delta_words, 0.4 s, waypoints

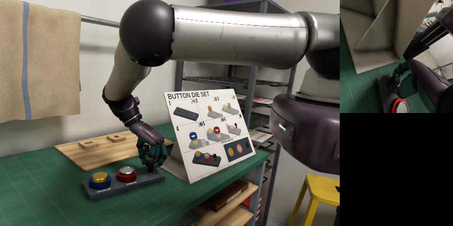R -38 314 674, 0 100 1, 98 1 -19, 23, tips 15 28 124, 24 66 125, 6 67 124, -10 40 61, -21 39 56. Base. Camera 369, 2 22 97, 100 -7 0

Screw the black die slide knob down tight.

R right 1 up 1 tipnear 1 cw 4 open 9t500496500i500504500m500504500r500500502l501500500 B500500500
